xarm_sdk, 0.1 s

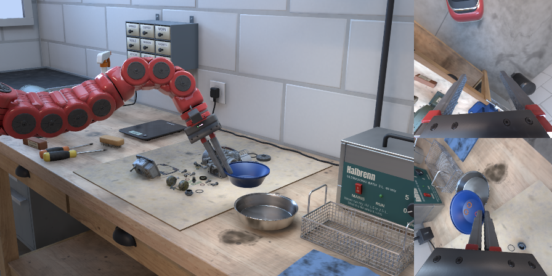R 265 -825 106, -22 -48 -85, -4 87 -48, 4. L 655 168 217, 0 0 -100, 0 100 0, 80. Camera -819 -814 526, 95 3 -30, 3 -100 0
right.set_servo_cartesian([265.0, -824.7, 105.8, -150.4, -12.2, 176.0])
right.set_gripper_position(45)
left.set_servo_cartesian([654.7, 168.1, 217.1, 179.9, -0.1, -180.0])
left.set_gripper_position(850)

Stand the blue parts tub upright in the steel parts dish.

right.set_servo_cartesian([249.6, -837.3, 105.1, -150.2, -12.1, 175.6])
right.set_gripper_position(48)
left.set_servo_cartesian([654.7, 168.1, 217.1, 180.0, -0.1, -180.0])
